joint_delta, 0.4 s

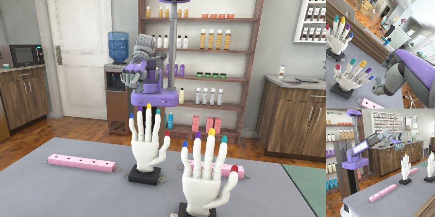R joints -1 111 131 -11 -64 15, 770 -9 1139, 19 -4 -98, 95 -23 19, 17, tips 17 22 104, 17 73 105, 6 36 86, -9 31 78, -18 32 70. Torso joints 600. Base. Camera 1468 64 1317, -95 3 -32, 2 100 3

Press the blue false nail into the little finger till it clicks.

R482523470480543502500t500500500i500500500m500500500r500500500l500500501
